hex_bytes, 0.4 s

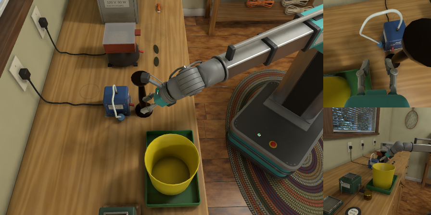R -56 706 490, -71 70 7, 10 0 100, 35. Camera 839, 0 83 56, 100 0 0

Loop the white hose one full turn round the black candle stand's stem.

9377479FD6817019937E8
